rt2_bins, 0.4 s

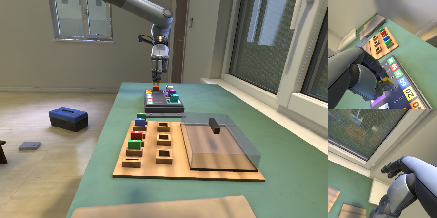R 505 21 1368, 0 0 -100, 100 0 0, 96, tips 17 -13 122, 29 106 124, 6 107 125, -18 107 121. L 348 519 895, 0 -8 -100, -22 97 -8, 2, tips 16 -39 122, 24 -57 125, 6 -57 124, -13 -42 57. Camera 476 -239 1054, -11 93 -36, 99 13 5

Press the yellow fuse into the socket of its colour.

0 128 128 128 128 128 128 0 128 128 128 128 128 128 128 128 128 128 128 128 127 140 120 128 127 130 255 128 128 128 128 128 128 128 128 128 128 127 127
